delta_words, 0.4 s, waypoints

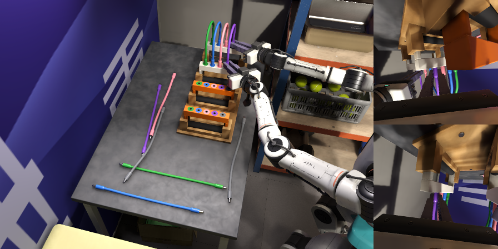R 219 976 1297, -63 22 75, -77 -1 -64, 13. L 179 976 1150, -36 24 90, -93 0 -37, 13. Base. Camera 1120, 0 77 64, 100 0 0

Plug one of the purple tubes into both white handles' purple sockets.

R right 4 down 26 away 7 tipnear 3 cw 1 tipright 2 close 13 L left 10 down 29 near 2 tipnear 3 ccw 1 tipright 1 close 13 B500500500
